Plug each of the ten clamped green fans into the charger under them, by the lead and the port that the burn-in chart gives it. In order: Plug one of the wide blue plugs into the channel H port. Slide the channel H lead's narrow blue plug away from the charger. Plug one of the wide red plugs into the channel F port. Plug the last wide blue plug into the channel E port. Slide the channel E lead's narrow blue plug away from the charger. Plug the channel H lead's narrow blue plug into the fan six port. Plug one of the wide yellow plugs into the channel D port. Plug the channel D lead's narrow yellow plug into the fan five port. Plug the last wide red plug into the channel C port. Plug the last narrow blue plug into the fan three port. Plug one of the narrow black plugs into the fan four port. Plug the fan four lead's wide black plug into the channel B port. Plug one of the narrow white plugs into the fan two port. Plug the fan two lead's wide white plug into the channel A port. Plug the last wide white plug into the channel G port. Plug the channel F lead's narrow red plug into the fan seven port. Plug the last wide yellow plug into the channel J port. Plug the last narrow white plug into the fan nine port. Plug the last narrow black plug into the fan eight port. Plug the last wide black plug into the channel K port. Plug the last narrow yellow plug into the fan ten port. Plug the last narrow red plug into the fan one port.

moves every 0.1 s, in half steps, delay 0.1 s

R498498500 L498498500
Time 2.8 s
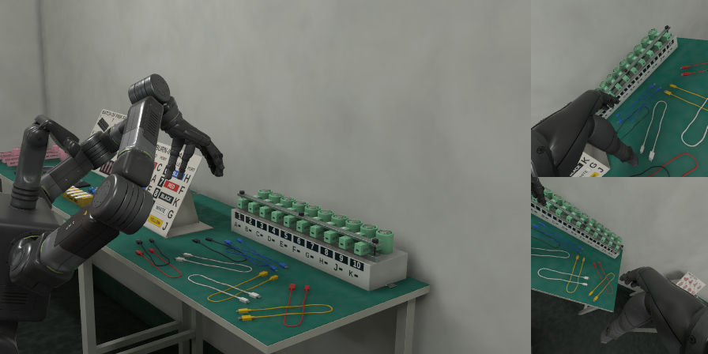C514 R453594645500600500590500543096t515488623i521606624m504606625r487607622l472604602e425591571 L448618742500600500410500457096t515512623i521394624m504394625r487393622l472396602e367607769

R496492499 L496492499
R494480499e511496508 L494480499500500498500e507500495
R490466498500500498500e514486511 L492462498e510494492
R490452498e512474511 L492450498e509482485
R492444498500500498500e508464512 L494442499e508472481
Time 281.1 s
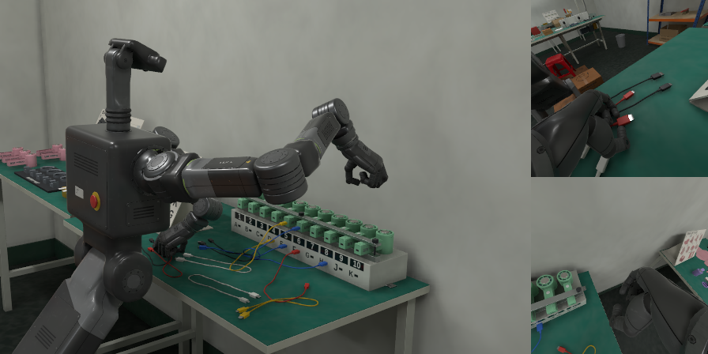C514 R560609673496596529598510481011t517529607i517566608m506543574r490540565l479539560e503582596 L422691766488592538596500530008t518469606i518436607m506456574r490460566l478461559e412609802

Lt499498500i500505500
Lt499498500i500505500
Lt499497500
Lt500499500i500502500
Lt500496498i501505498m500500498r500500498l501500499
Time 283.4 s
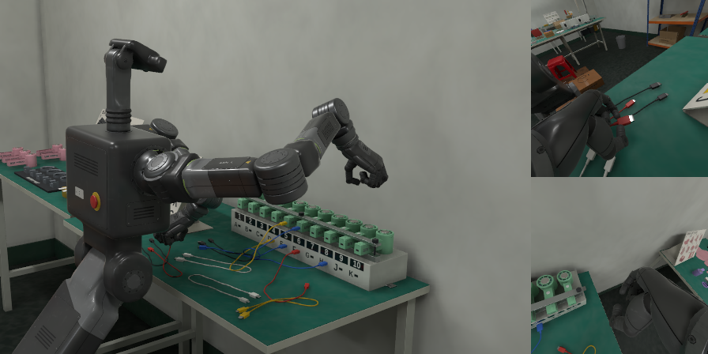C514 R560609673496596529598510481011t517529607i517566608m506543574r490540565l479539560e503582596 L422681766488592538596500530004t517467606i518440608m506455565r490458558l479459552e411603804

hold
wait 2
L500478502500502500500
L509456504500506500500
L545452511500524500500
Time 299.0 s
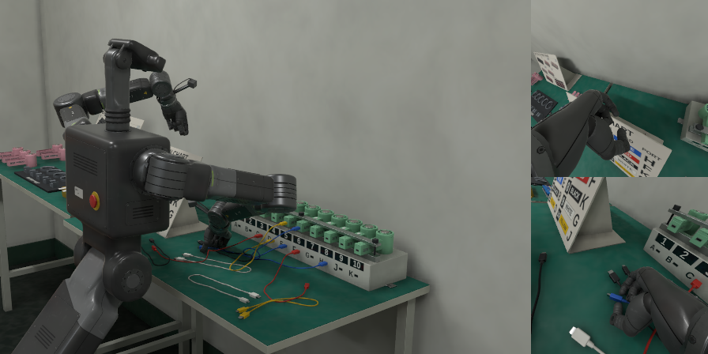C514 R449691775461591510525500597007t518531606i518563607m506544574r490540566l479539560e506618686 L428610842527596488495489401014t517473607i517433608m506456574r490459566l478461560e339582807

hold
Rt500503500i501495500
Ri501494500
hold
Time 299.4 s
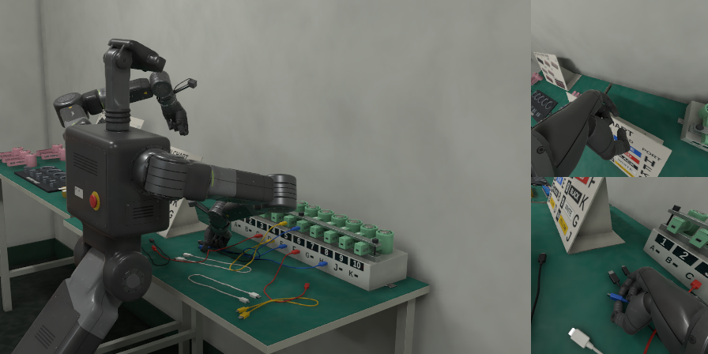C514 R450691775461591510525500597001t518535607i518559608m506544574r490540566l479539560e506618687 L428610842527596488495489401014t517473607i517433608m506456574r490459566l478461560e339582807

Rt499500500
Rt499500498i500497498
Rt500504497i501494496m500500497r500500497l500501498
Rt500506497i501492496l501500497
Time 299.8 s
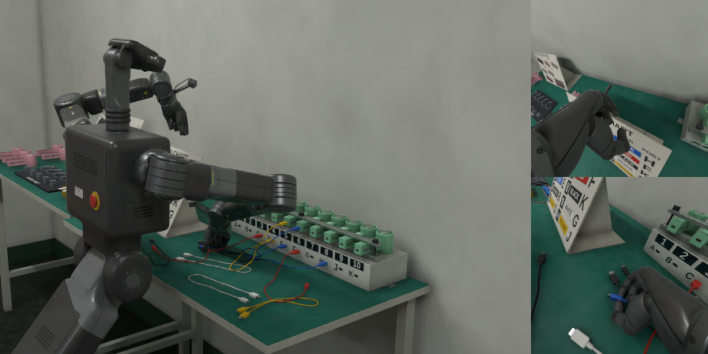C514 R450691775461591510525500597000t518535606i519556608m506544574r490540566l479539560e506618687 L428610842527596488495489401014t517473607i517433608m506456574r490459566l478461560e339582807

Rm500500497l501501497
Rm500500497r500500497l501501497
Rm500500497
Rt501506497m500500497r500500497l500500498
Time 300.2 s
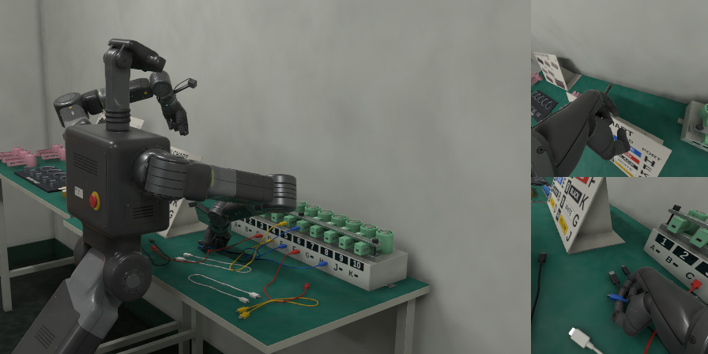C514 R449691775461591510525500597000t517536606i519555608m506544570r491540562l479540556e506618686 L428610842527596488495489401014t517473607i517433608m506456574r490459566l478461560e339582807

Rm500500497r500500497l500500498
hold
R499500496m500500497r499501497l500501498
R499494496
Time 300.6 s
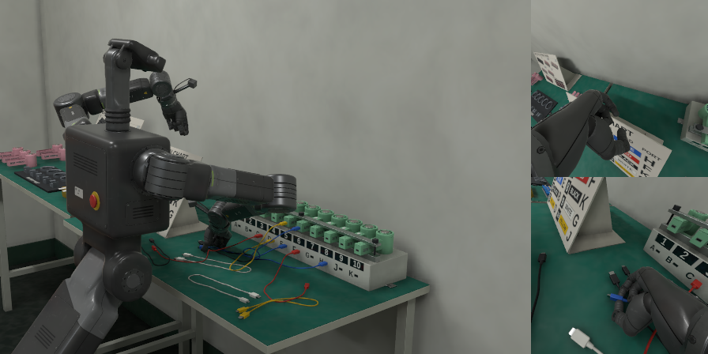C514 R449691775461591510525500597000t518536605i519555608m506544566r491540559l479540553e506618686 L428610842527596488495489401014t517473607i517433608m506456574r490459566l478461560e339582807

R499486496
R499476496t500505498i501494497m500501498r500501499l500501498
R500464498t501503499i501496498
R500456498t500502499m500501500r500502500l500501500
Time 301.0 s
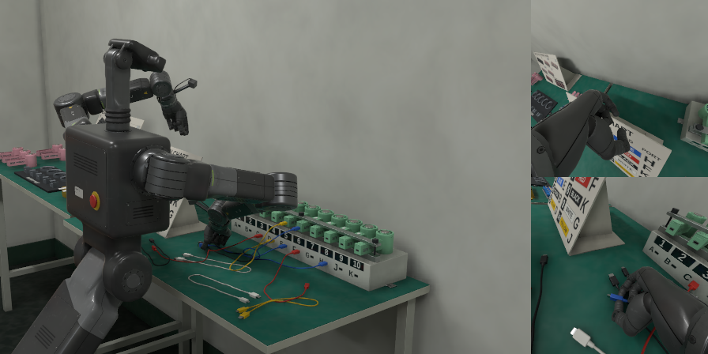C514 R449688774461591510525500597000t517536606i519555608m506544564r490541557l478541551e506616686 L428610842527596488495489401014t517473607i517433608m506456574r490459566l478461560e339582807

R500456498r500501501l500500501
R500462498m500500502l501499502e506468503
R499476496r500500501e501478506
hold
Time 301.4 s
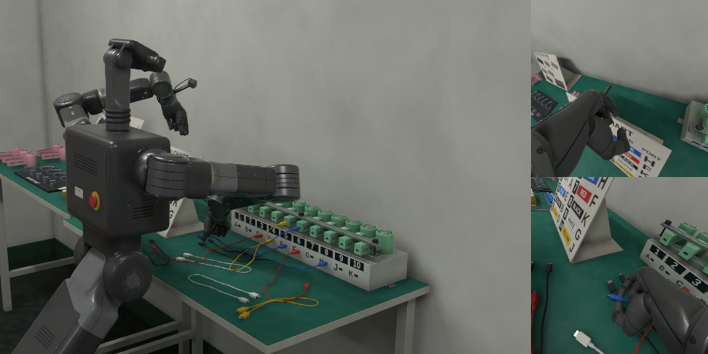C514 R450681775461591510525500597000t517536606i519555608m506545565r490542558l478541552e508611686 L428610842527596488495489401014t517473607i517433608m506456574r490459566l478461560e339582807

hold
R500498498
hold
R502488498500502500500t501505498i501495497m500500501
R502468498496508501500t501508497i501493496m500499500
R508452500490518500500m500500499r500500499l500501499
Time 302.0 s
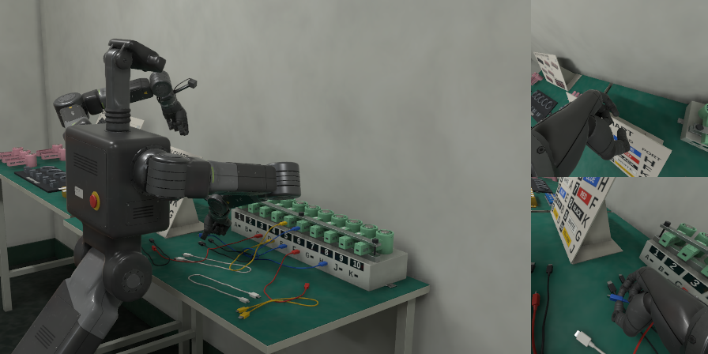C514 R449680774461591510525500597000t517536606i519555608m506545565r490542558l479541553e508609687 L428610842527596488495489401014t517473607i517433608m506456574r490459566l478461560e339582807

R514454501479532502500m500500498r500501498
R520466500473542503500m500501498l500501498
R522478500470548506500t501508496i502492495
R522484500470550508500t501510495i502490494
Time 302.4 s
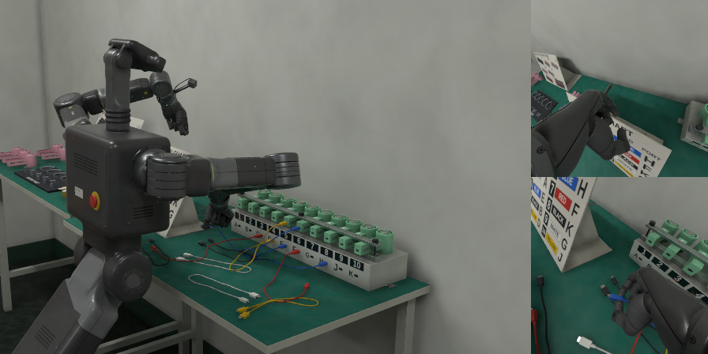C514 R452672775461592507543512590000t518536606i519555608m506545564r490543557l478542552e507602689 L428610842527596488495489401014t517473607i517433608m506456574r490459566l478461560e339582807

R524488503469550510500t501511494i502489493
R522490502471548513500t502513493i502487492
R524492501475548515500t502509495i502490494m500500499r499500499
R522492500476548520500t501507497i500492496
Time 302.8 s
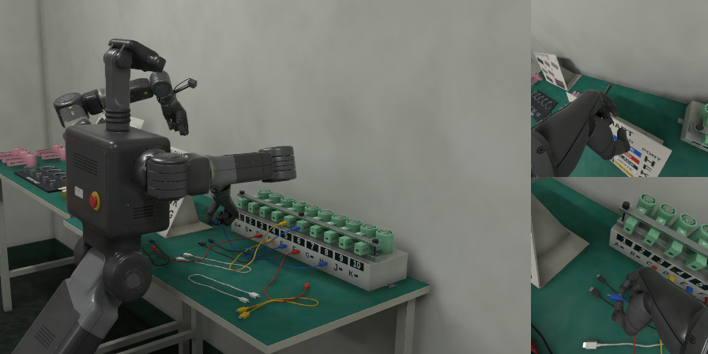C514 R457670775455589502570534563000t518537606i520555608m506545563r490543556l478542551e504599694 L428610842527596488495489401014t517473607i517433608m506456574r490459566l478461560e339582807

R524492501477550522500
R522492500479548522500
R524492501483550525500
R522492500484548528500
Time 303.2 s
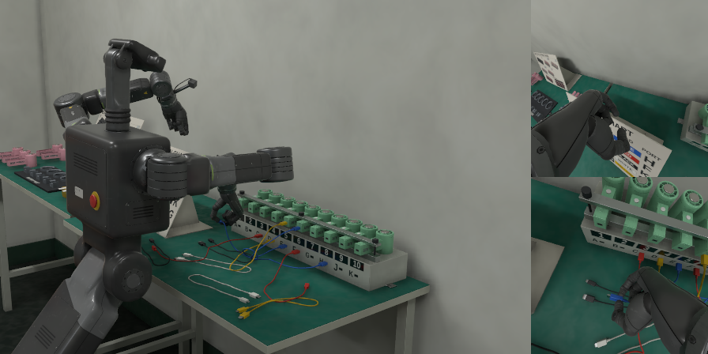C514 R461669776445583505579550535000t517536606i519555608m506545562r489543556l478542551e503600695 L428610842527596488495489401014t517473607i517433608m506456574r490459566l478461560e339582807

R524492501486550528500
R524490501490550529500
R522492500494550529500
R524492501496548532500
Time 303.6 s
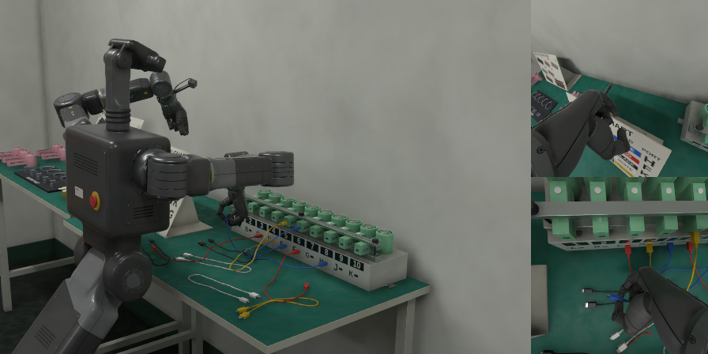C514 R465667777434573518575566504000t517536606i519555608m506545562r489543556l478542551e504603693 L428610842527596488495489401014t517473607i517433608m506456574r490459566l478461560e339582807

R522492500498548532500
R524492501502550531500
R522492500506550530500
R522492500508550530500e520518459
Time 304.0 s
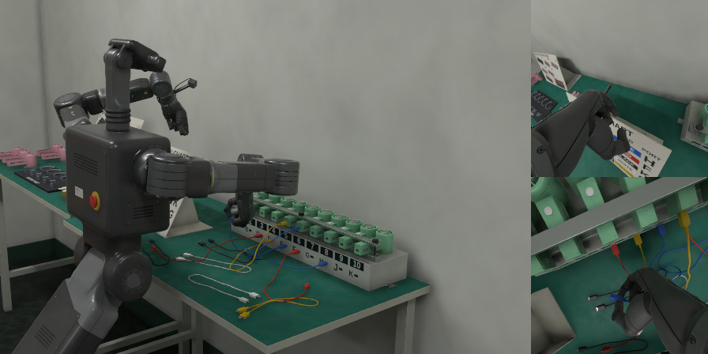C514 R469665779430559540556580481000t517536606i519555608m506545562r489543556l478542551e508607688 L428610842527596488495489401014t517473607i517433608m506456574r490459566l478461560e339582807

R522490500511548529500
R522492500513548529500
R522492500517550528500
R522492500519550526500
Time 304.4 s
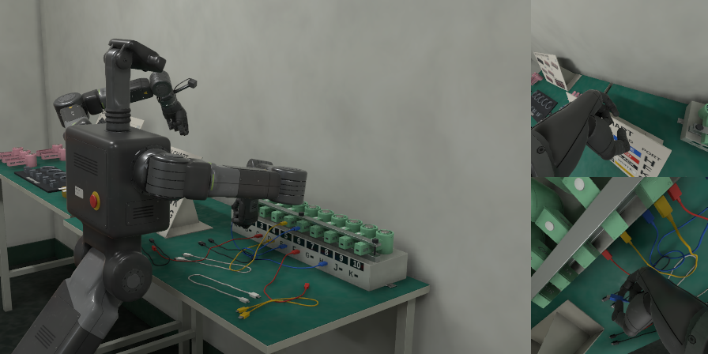C514 R474664780437542566531591471000t517536606i519555608m506545562r489543556l478542551e511611680 L428610842527596488495489401014t517473607i517433608m506456574r490459566l478461560e339582807

R522492502522550523500
R524494503524550521500
R527496505525550519500
R529502508523546517500t501509496i502491495
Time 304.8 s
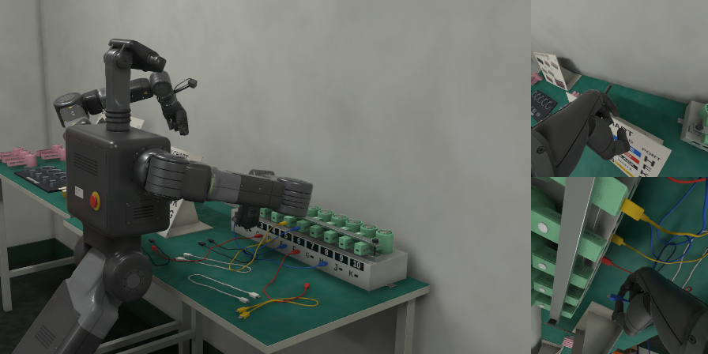C514 R479662782458523588507597478000t517536606i519555608m506545562r489543556l478542551e514616671 L428610842527596488495489401014t517473607i517433608m506456574r490459566l478461560e339582807

R530506512520534512500t501508496
R526510513513522507500t501509496
R522510511t501508496
R513506507
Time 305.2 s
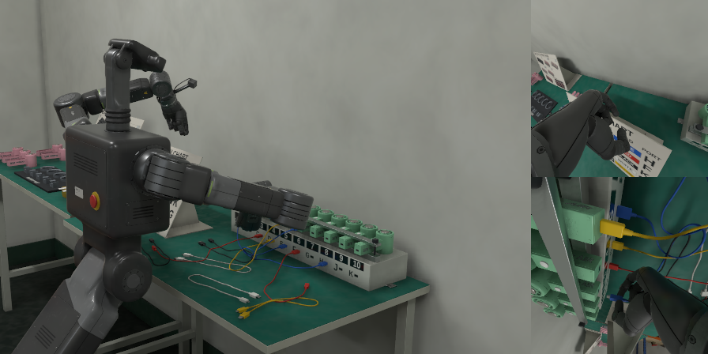C514 R486663785480508598495599491000t517537606i520555608m506545562r489543556l478542551e513623666 L428610842527596488495489401014t517473607i517433608m506456574r490459566l478461560e339582807

R506502503
hold
hold
hold
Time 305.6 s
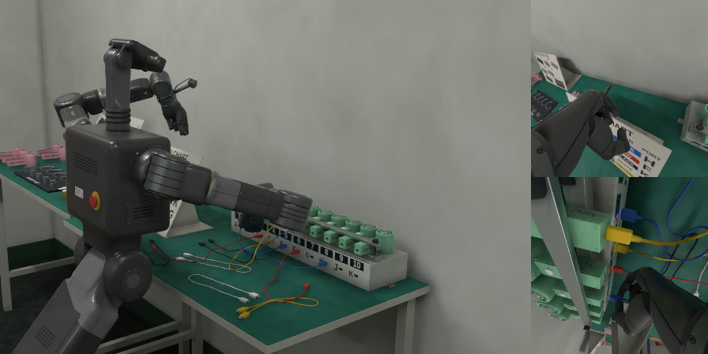C514 R487664786481508598494599491000t517537606i520555608m506545562r489543556l478542551e513623667 L428610842527596488495489401014t517473607i517433608m506456574r490459566l478461560e339582807

hold
R502498498498498508500
R504496501495496513500
R507496504496496511500
R506496503
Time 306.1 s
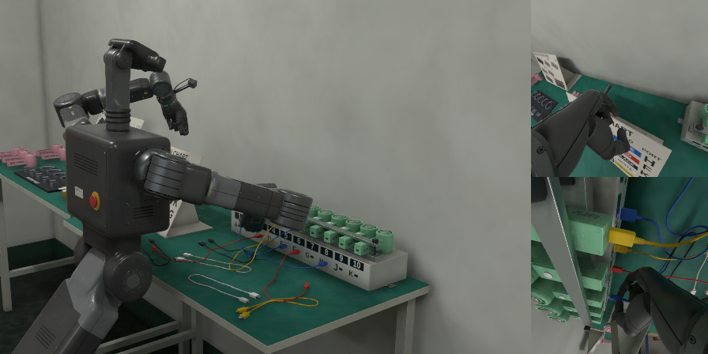C514 R488664787479508597489599489000t517536606i520555608m506545562r489543556l478542551e513623667 L428610842527596488495489401014t517473607i517433608m506456574r490459566l478461560e339582807

R506498501
R504496501
R504498501
R506498503500500502500t502509496
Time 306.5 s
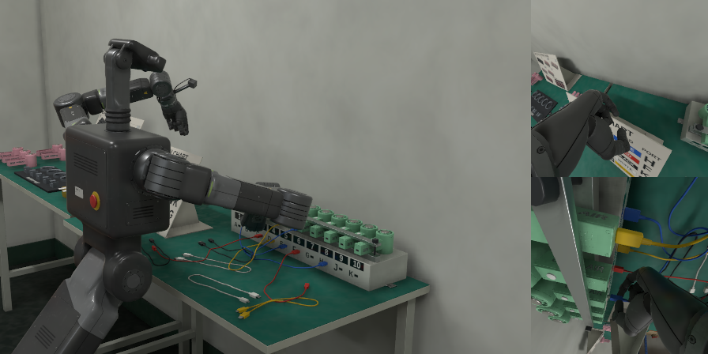C514 R489664788478509597488599489000t517537606i520555609m506545562r489543556l478542551e513622668 L428610842527596488495489401014t517473607i517433608m506456574r490459566l478461560e339582807

R507498504497500504500t502510495i501489493
R509496504497500504500t502512494i501488492
R511496504497500504500t502514493i501486491
R511496504497500504500t503515492i500485490
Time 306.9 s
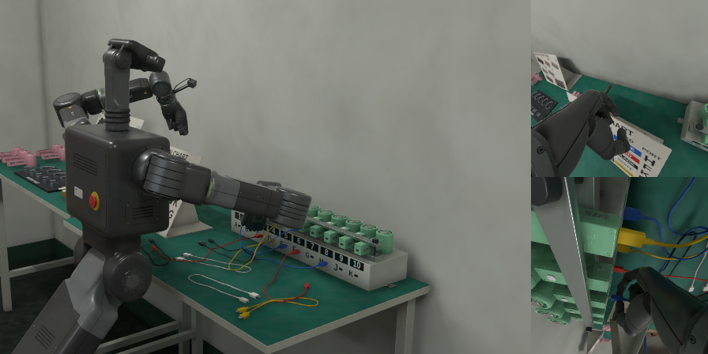C514 R489664788478510597486598487000t516537605i522555609m506545562r489543556l478542551e513622669 L428609842527596488495489401014t517473607i517433608m506456574r490459566l478461560e339582807

Rt505516491i501483488
R507498504500500502500t505516491
hold
hold
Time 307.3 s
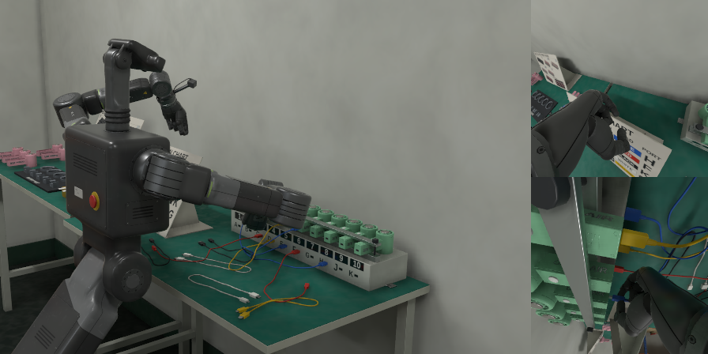C514 R489664788477511597484598486000t514537605i519555609m506545562r489543556l478542551e513622669 L428609842527596488495489401014t517473607i517433608m506456574r490459566l478461560e339582807

hold
R502498498503500494500e502492500
R499498496506500491500e505492497
R495498493505500493500
R491498492t505515492i503485489
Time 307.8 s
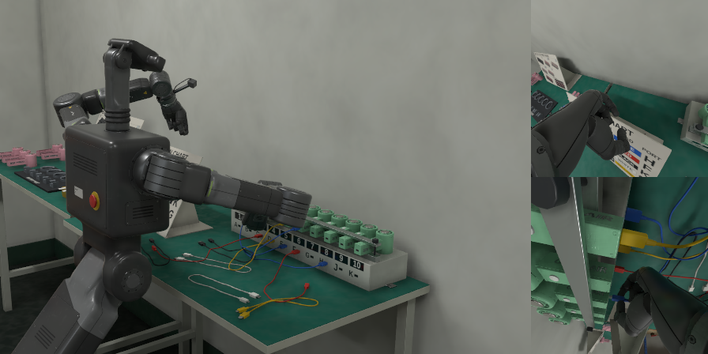C514 R489664788478510597487598487000t514537605i519555609m506545562r489543556l478542551e513621669 L428609842527596488495489401014t517473607i517433608m506456574r490459566l478461560e339582807

R490498490t504510495i502489493
R490498490t504507497i502491495
hold
hold
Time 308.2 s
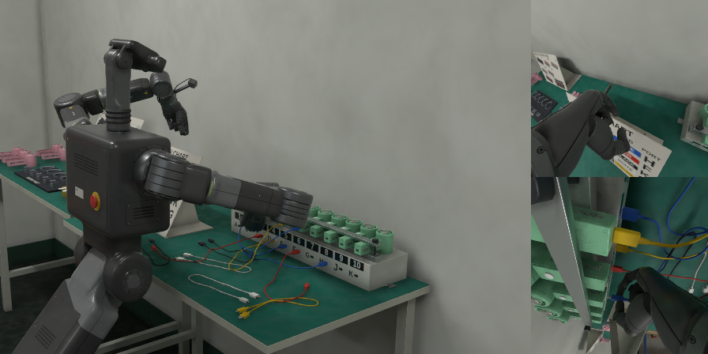C514 R488664787478509597488599488000t516537606i522555609m506545562r489543556l478542551e513621668 L428610842527596488495489401014t517473607i517433608m506456574r490459566l478461560e339582807

hold
hold
hold
hold
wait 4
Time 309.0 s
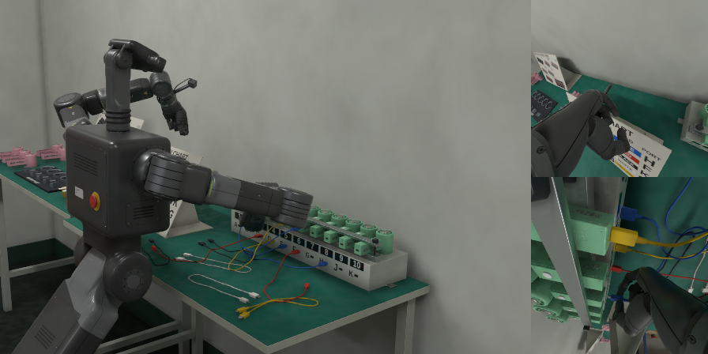C514 R487664787478509597488599488000t516537606i521555609m506545562r489543556l478542551e513621668 L428610842527596488495489401014t517473607i517433608m506456574r490459566l478461560e339582807

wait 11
R504496499502500500500
R506496499504500501500
R508496500
R506498499
R506496501
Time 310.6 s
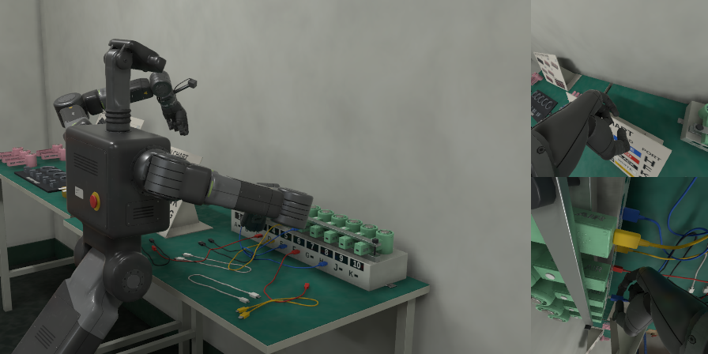C514 R489663787478507597488599490000t516537606i521555609m506545562r489543556l478542551e513622667 L428610842527596488495489401014t517473607i517433608m506456574r490459566l478461560e339582807

R504496503
R506498503
R507498504500500502500t503509496i500490494
R507498504497500504500t503511495i500489493
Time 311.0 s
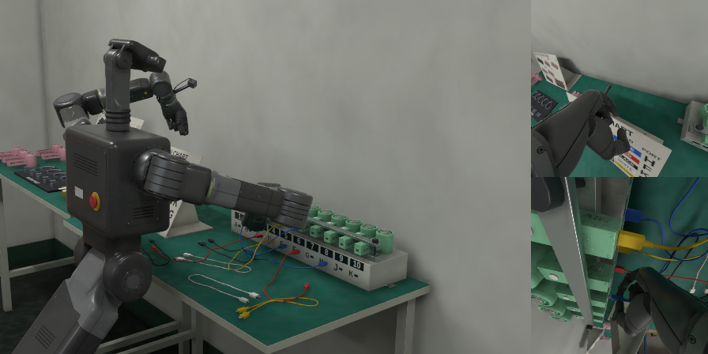C514 R489663787478507597488599490000t516537606i521555609m506545562r489543556l478542551e513622668 L428609842527596488495489401014t517473607i517433608m506456574r490459566l478461560e339582807

R509496504497500506500t503512494i500487492
R512496502497500506500t504514492i500486490
R510498502497500504500t504515492i502484489
R510498502498500502500t505517490i503483488
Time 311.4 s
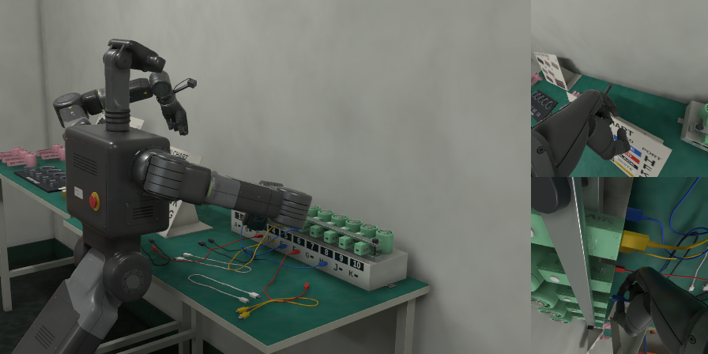C514 R490663788477508597485598488000t515537606i519555609m506545562r489543556l478542551e513622669 L428609842527596488495489401014t517473607i517433608m506456574r490459566l478461560e339582807

hold
hold
R505498497503500494500
R499498494508500491500
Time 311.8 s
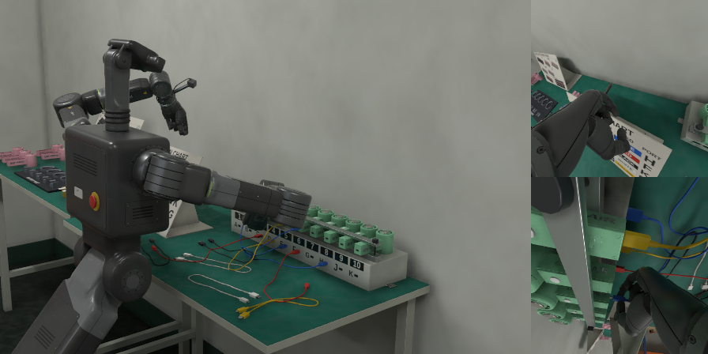C514 R490663788477509597484598487000t514538605i519555609m506545562r489543556l478542551e513622669 L428609842527596488495489401014t517473607i517433608m506456574r490459566l478461560e339582807

R496498491
R494498491
R492496490t504513493i502487491
R491498492t503508496i501491494
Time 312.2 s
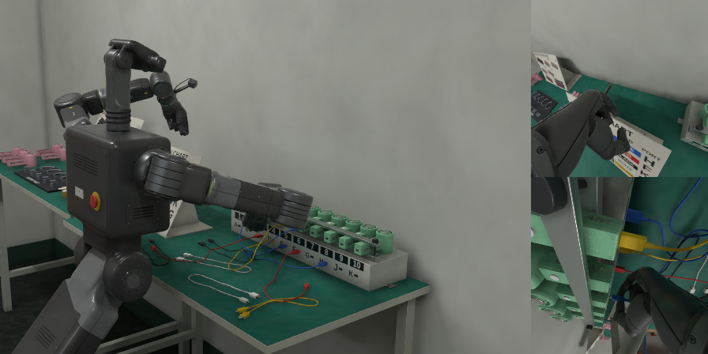C514 R489663787477507597487599490000t515537606i519555609m506545562r489543556l478542551e513622668 L429610842527596488495489401014t517473607i517433608m506456574r490459566l478461560e339582807

R493498495t503508497i501491495
hold
hold
hold
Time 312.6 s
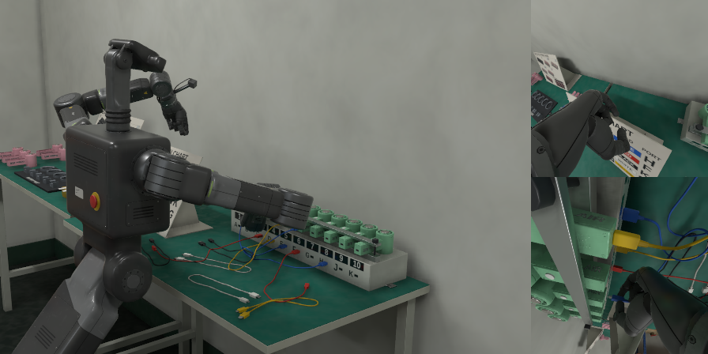C514 R488663787477507597488599490000t515537606i519555609m506545562r489543556l478542551e513622667 L428610842527596488495489401014t517473607i517433608m506456574r490459566l478461560e339582807

hold
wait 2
R501498496502496500500
R503498496502492502500
R505498497504490503500
